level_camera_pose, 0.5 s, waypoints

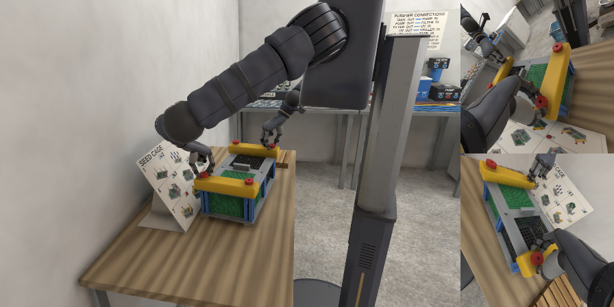R 170 468 1158, 0 100 -3, -96 0 -28, 22, tips 0 30 122, 28 69 126, 5 66 124, -10 43 56, -22 42 51. L -116 466 910, 0 100 1, -93 1 -38, 20, tips 19 -29 124, 23 -68 126, 6 -60 124, -10 -43 56, -22 -42 51. Base. Camera 647, -1 40 92, 100 3 0
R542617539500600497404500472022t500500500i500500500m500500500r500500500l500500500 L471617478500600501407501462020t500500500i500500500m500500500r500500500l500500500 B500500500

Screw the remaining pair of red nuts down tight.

R542617540500600500407500463031t500495500i501505500m500505501r500499500 L472617476500600500411500454029t499505500i500495500m500495500l501500500
